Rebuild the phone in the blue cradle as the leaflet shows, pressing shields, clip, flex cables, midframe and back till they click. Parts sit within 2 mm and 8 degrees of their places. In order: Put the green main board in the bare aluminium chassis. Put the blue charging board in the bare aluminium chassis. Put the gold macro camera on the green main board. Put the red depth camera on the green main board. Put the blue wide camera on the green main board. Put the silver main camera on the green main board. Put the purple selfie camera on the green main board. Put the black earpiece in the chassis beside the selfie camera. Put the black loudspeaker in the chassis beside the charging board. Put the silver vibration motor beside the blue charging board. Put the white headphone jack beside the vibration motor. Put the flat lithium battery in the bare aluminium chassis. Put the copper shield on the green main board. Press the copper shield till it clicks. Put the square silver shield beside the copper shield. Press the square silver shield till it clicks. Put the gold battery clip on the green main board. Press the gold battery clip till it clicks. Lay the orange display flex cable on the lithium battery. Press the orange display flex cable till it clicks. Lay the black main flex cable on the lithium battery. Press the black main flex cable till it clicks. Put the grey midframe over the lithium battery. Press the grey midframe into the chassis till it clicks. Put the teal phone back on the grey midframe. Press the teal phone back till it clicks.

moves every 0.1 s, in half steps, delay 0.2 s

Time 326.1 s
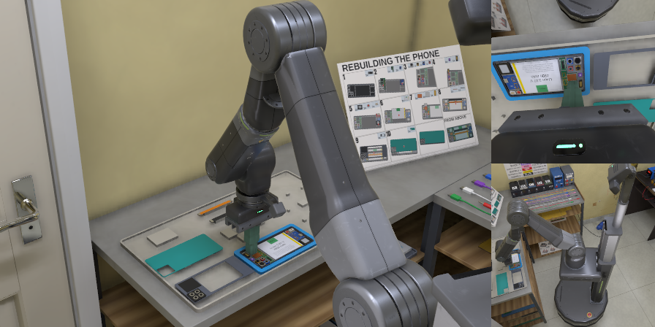C529 R510716536500600500423500436000e521579488

R523480519500500500519
R543482538
R561488553
R570494563
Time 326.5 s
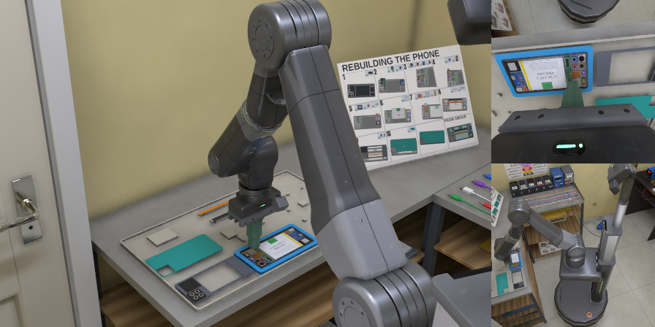C529 R514712539500600500423500436000e525577489

R573496567
R574496565
R574498565
R571500566
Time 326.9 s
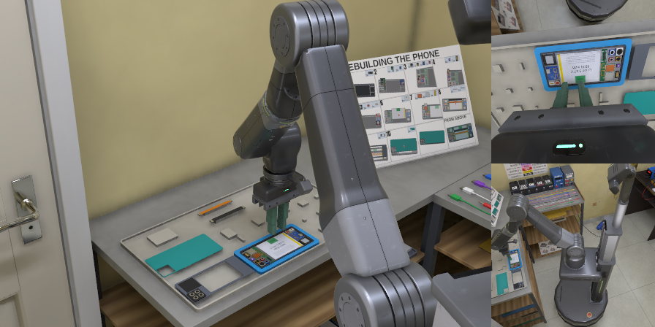C529 R529711553500600499423500436019e534580497

R571500566
R573498567
R574500565
R570502563
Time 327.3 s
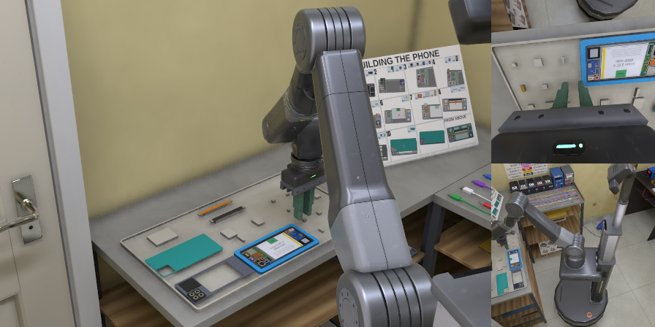C529 R542711566500600499423500436019e540585503

R563504559
R548506542
R529508524
R511504511
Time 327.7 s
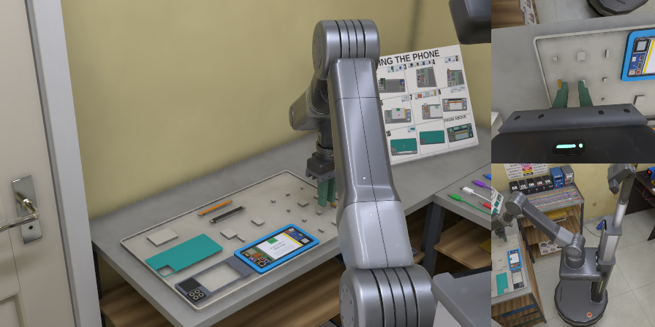C529 R559712582500600499423499436019e550594513

hold
R499498497
hold
hold
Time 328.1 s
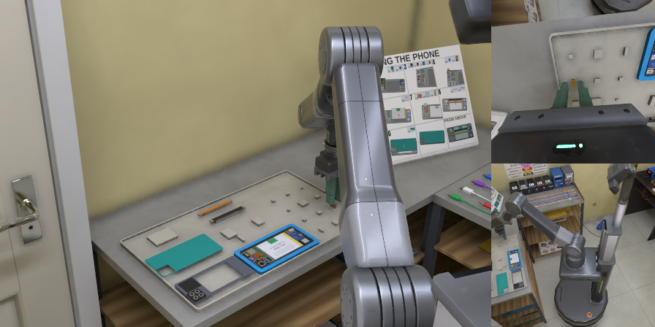C529 R562713584500600500423500436019e551595514

R499506497502500501496
R499512497
R499512497
R499508497
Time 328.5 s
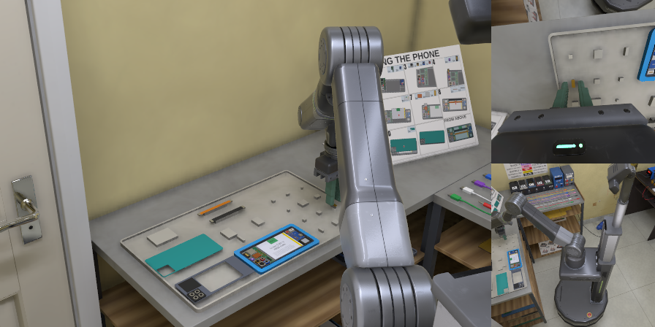C529 R562715584500600500423500436015e551596514

hold
hold
R499498497500500500492
hold
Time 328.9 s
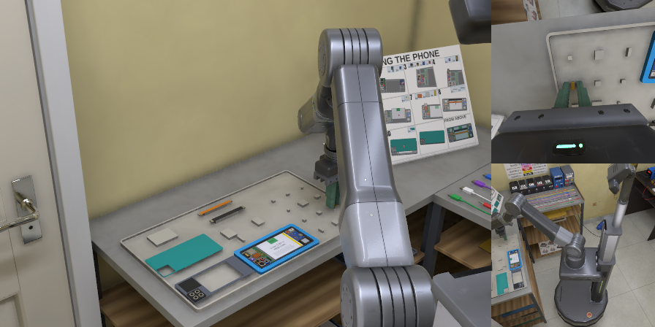C529 R561716584500600500423500436015e551596515

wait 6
R499492497
R498486495
R492482488
R482480476
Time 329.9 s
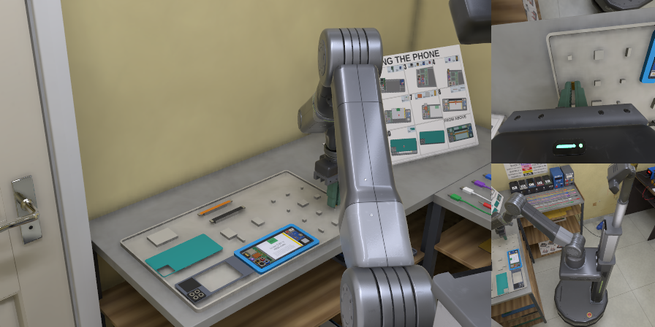C529 R561715584500600500423500436006e551595514

R466482455
R452486436
R443492426
R442496424
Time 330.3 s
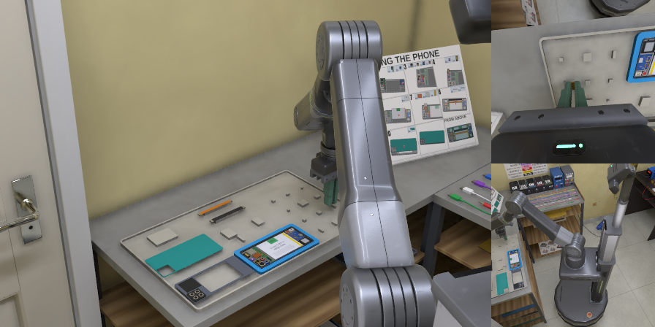C529 R557712579500600500423500436006e549591510

R442498422
R442498422
R442498422
R442498424
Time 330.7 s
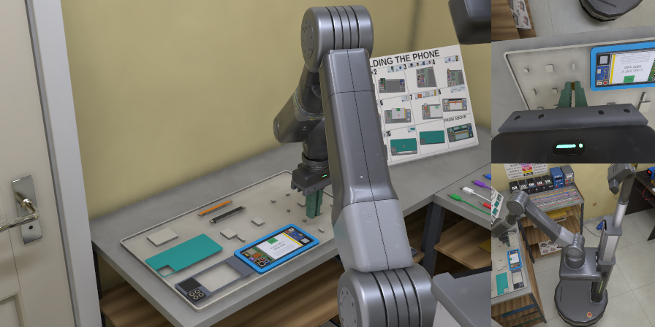C529 R545711562500600501423500436006e542582501

R442498424
R442500422
R443504425
R448508430
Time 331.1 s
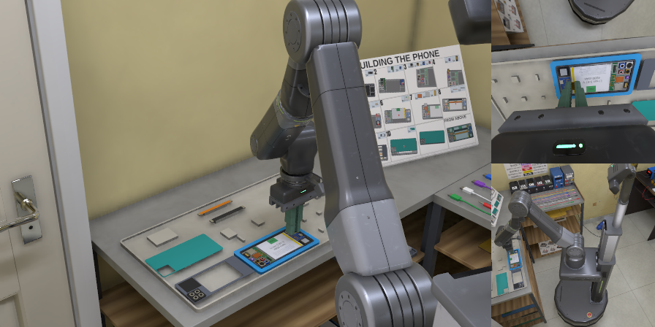C529 R531711544500600501423500436006e533575490

R462514449
R478516468
R492510486
R500502496
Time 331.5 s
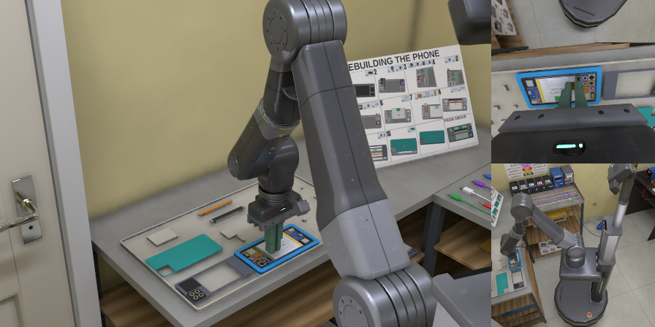C529 R521713531500600501423501436006e526574485

R501498498
hold
hold
hold
hold
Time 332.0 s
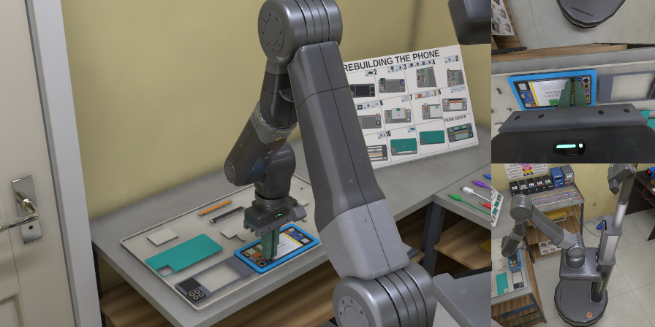C529 R520714530500600500423500436006e526574485

hold
hold
R503500499
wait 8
R501500498498498499500
R501504496
hold
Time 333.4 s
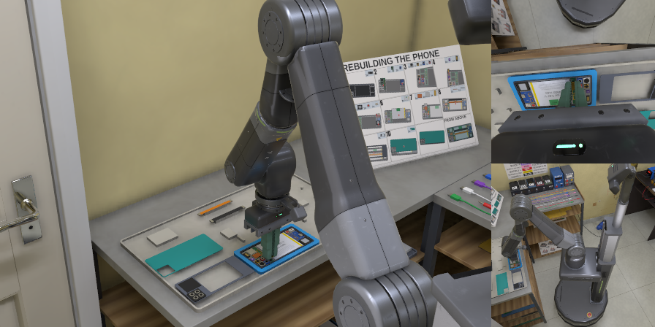C529 R520714530500600500424500435006e526575486

R501502498500500500506
hold
hold
hold
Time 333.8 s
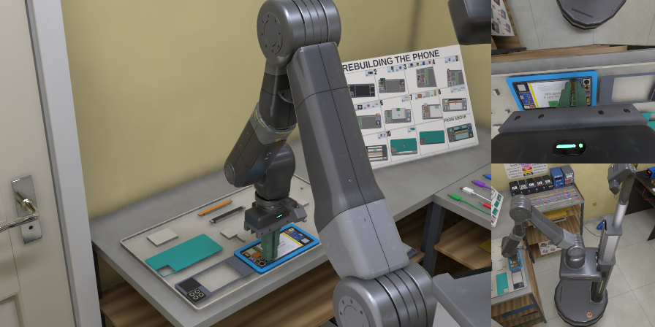C529 R520715530500600499424500435006e526575486

hold
hold
R501500498
hold
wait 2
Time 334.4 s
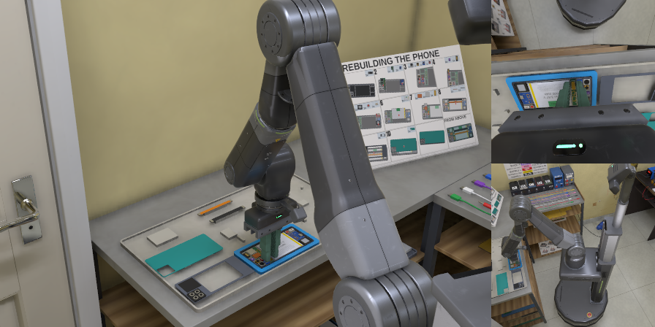C529 R520715530500600499424500435012e526575486

R501496498
R501494498
R502494501
R504496501502500501500
R504498501
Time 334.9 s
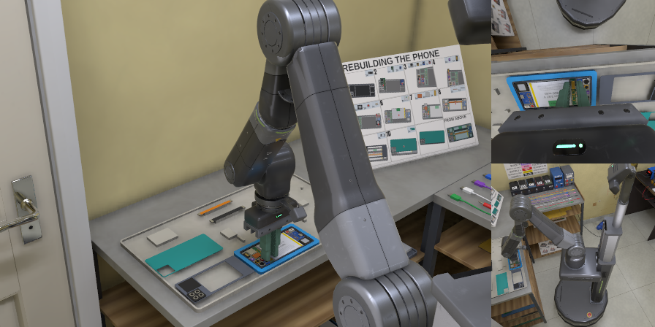C529 R520715530500600499424500435012e526575486

hold
hold
R501500498500502500488
hold
R501498498500500500500
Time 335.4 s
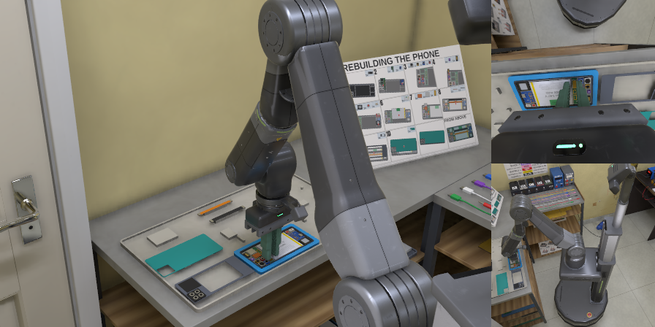C529 R521715530500600500424500435012e526575486

hold
hold
hold
R501502498
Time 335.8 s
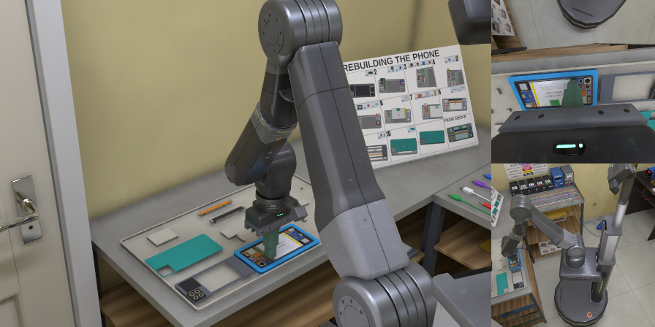C529 R521715530500600500424500435000e526575486

R501506498
R501510498
R501510498
R501512498
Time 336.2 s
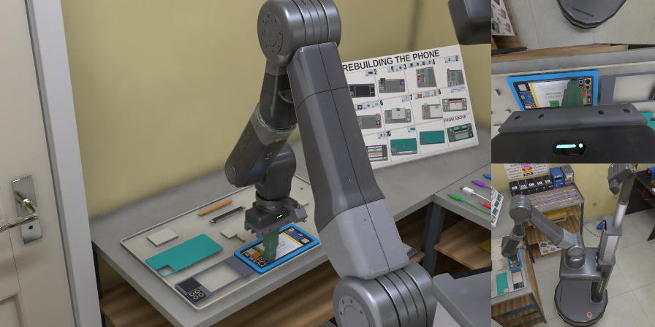C529 R521716530500600500424500435000e526575486

R501516498
R501516498
hold
hold
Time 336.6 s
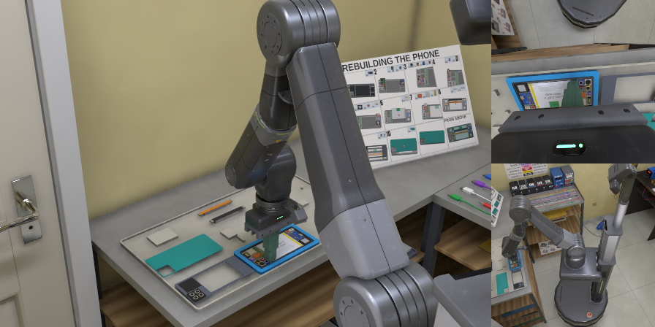C529 R521716530500600500424500435000e525576487

hold
R501506498
R501498498
R501492498
R500488500
R495482509
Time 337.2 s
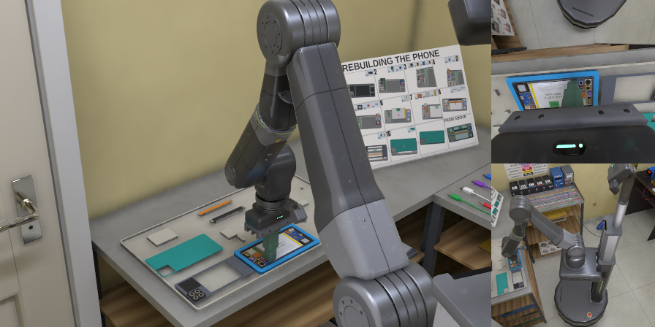C529 R521716530500600500424500435000e526575486

R487480523500500500540
R471484547500500500540
R457488567500500500540
R449492577500502500540
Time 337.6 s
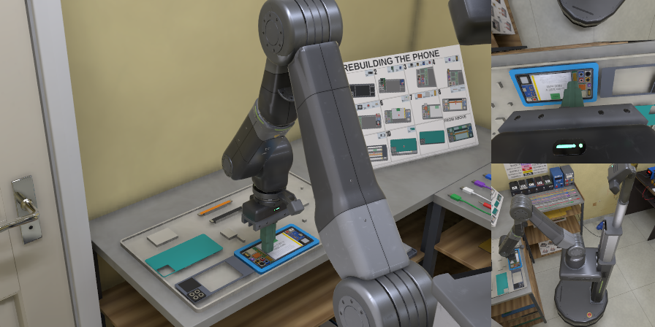C529 R517712536500600500424500435010e526576487

R447496580500502500540
R449498581502500501540
R449498581502500501539
R449500581
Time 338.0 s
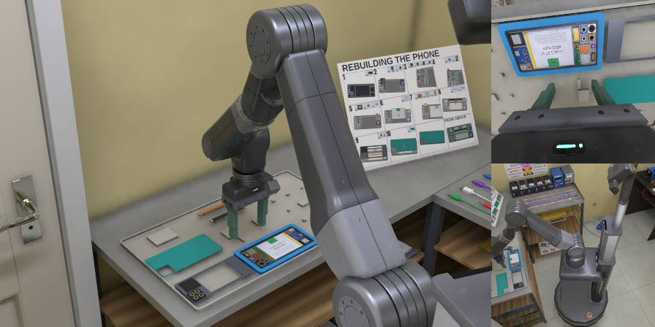C529 R506711554500600500423500436091e521583494

R449500581500502500500
R450502579
R455504573
R466508554
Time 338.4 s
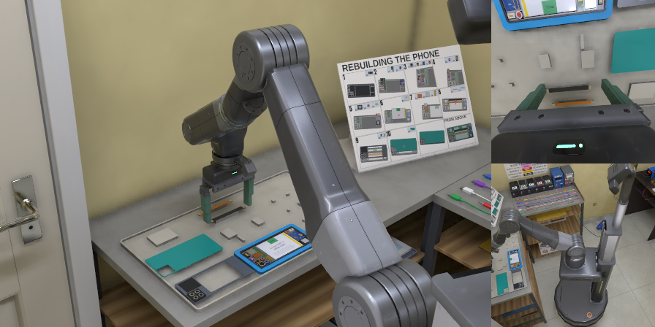C529 R495711569501600499423500437110e516592500

R480508531
R491504512
R499500504
hold
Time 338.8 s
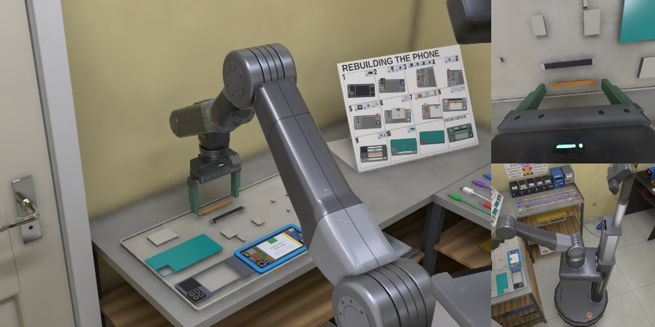C529 R489713580501600499422500437110e512602507

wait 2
R501506498
R500512500501498503500
R500512500
R501506498
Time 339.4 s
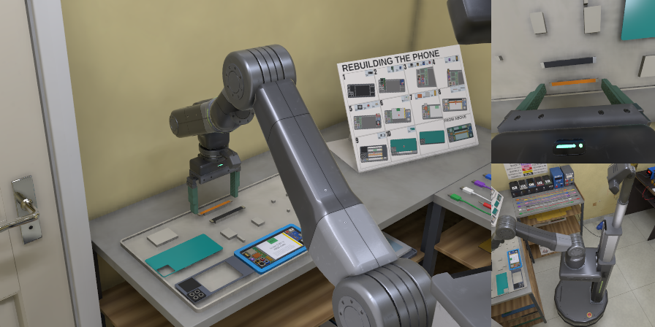C529 R488714580500600500423500437110e512603507

hold
hold
R503498499500500500490
hold
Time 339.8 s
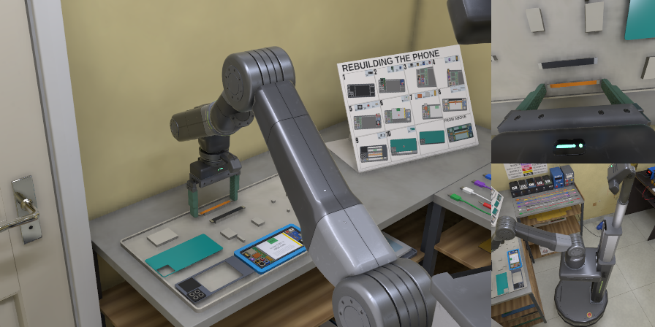C529 R488716580499600500423500436110e512604508

hold
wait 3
R501492498
R501486496
R511482489
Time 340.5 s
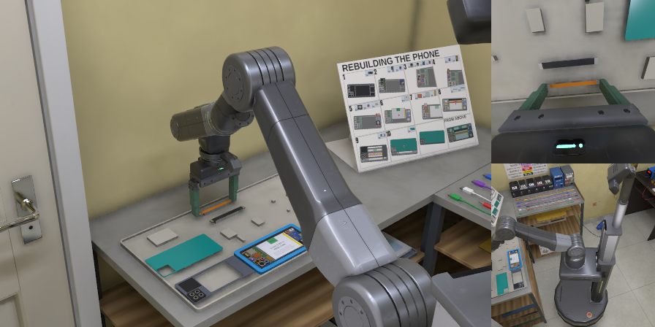C529 R488716580499600500423500436102e512603507

R524482477
R545484455
R564486435
R574490424
